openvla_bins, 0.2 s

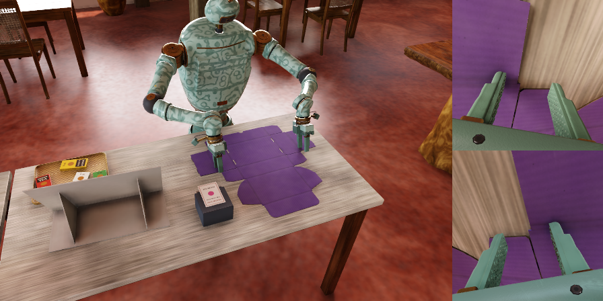R -32 73 1479, 12 93 35, -32 -30 90, 49. L 363 -16 1595, 9 93 36, 33 31 -89, 49. Base. Camera 1020, 1 -77 -63

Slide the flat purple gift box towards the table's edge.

120 115 148 147 124 134 116 119 115 148 146 124 133 116 128 128 128
